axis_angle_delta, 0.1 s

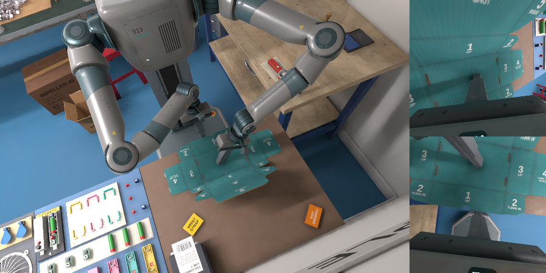R 353 32 10, 23 1 -97, -1 -100 -1, 0. L 502 52 16, 4 -47 -88, -4 -88 47, 0. Base. Camera 890 -40 999, -47 7 -88, 36 92 -12

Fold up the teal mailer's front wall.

right position: 1.6 -0.7 2.6; rotation: 0.99 -0.10 0.00 5.0; gripper: 0.0
left position: 0.1 0.0 -0.8; rotation: 0.99 0.07 0.14 0.5; gripper: 0.0
base: 0.0 0.0 0.0
